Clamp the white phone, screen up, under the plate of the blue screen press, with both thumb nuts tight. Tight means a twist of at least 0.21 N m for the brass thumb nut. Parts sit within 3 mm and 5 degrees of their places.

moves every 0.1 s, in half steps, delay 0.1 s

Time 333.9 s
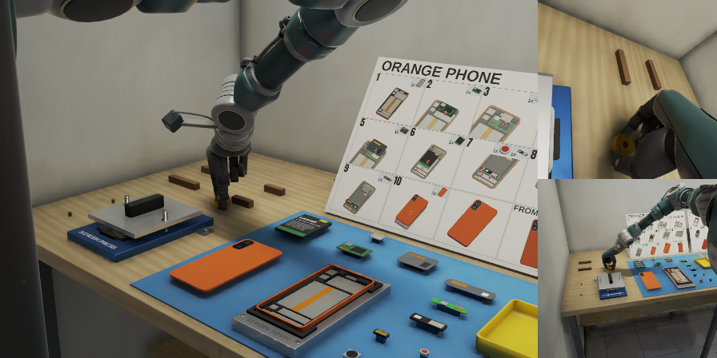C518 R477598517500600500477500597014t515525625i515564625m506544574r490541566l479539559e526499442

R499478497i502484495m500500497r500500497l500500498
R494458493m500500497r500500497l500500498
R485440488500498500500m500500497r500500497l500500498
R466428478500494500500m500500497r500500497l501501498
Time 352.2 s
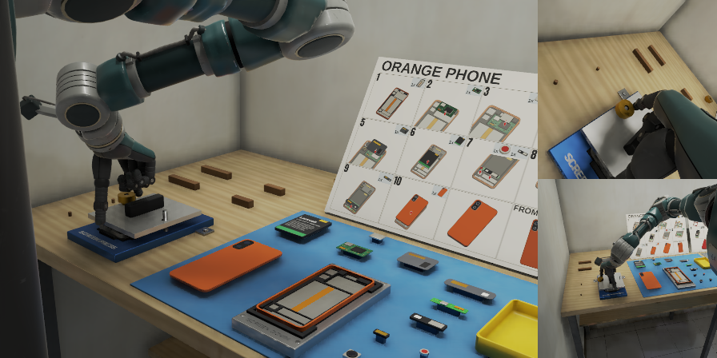C518 R440590484498600498529502596074t515488623i515610622m506544574r490540566l478539559e511511454

R455500467i500494502
R451500493i501498501e461516523
R458500518i501501500
R479498537i501502499
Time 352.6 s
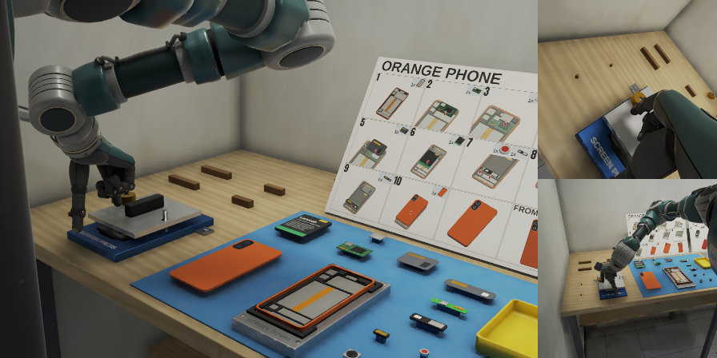C518 R432590479498600498528502596071t515488623i514604624m506544574r490540566l478539559e506515457

R499498545
R522498537
R537498521
R548500499i499507498
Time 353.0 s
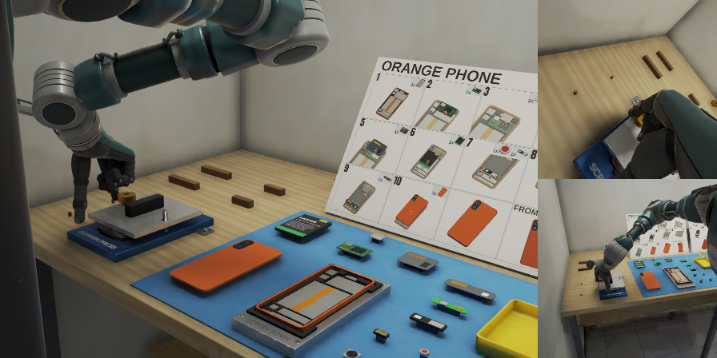C518 R432590487498600498528502596069t515488623i517599626m506544574r490540566l478539559e504514458

R549500479i497508497
R542500471i494506497
R520500476i493498500
Ri496495501
